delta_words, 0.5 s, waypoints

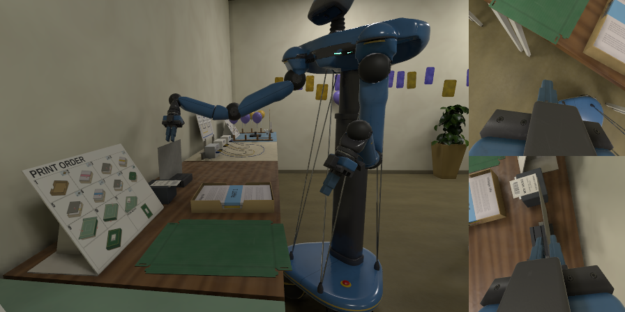R -335 158 1326, -9 87 -49, -99 -2 15, 15. L 292 290 822, -50 86 -12, -23 0 97, 0. Base. Camera 395, -1 19 98, 100 4 0

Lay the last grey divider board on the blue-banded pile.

R left 1 down 25 tipaway 0 L right 0 B500500500
